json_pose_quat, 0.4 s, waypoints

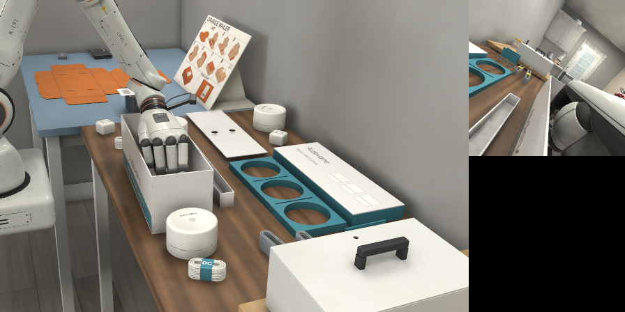R 472 -82 52, 3 -36 -93, -7 -93 36, 14, tips 22 42 176, 22 89 178, 9 64 88, -14 61 79, -31 60 72. Base. Camera 119 -1203 655, 37 84 -41, 92 -38 5
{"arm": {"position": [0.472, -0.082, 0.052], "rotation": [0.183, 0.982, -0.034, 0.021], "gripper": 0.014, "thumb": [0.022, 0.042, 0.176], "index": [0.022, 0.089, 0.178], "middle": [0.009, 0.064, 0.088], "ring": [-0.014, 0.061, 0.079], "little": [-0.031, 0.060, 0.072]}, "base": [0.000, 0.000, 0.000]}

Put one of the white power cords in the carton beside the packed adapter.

{"arm": {"position": [0.473, -0.084, 0.047], "rotation": [0.183, 0.982, -0.037, -0.002], "gripper": 0.000, "thumb": [0.022, 0.043, 0.176], "index": [0.022, 0.088, 0.178], "ring": [-0.015, 0.061, 0.079]}}
